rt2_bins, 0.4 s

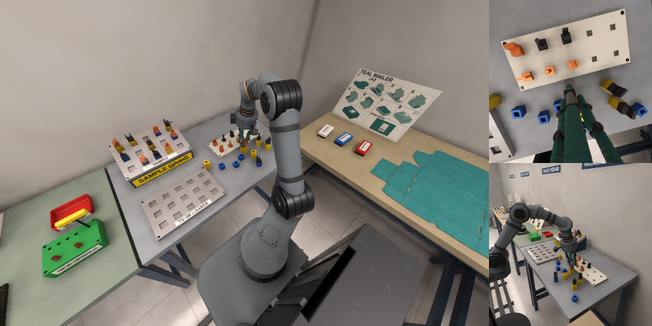R 509 -289 74, 17 -1 -98, 48 -87 9, 26. Base. Camera 0 119 653, 51 -42 -75, -64 -77 0

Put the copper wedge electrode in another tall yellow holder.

0 128 128 120 128 128 128 221 128 128 128
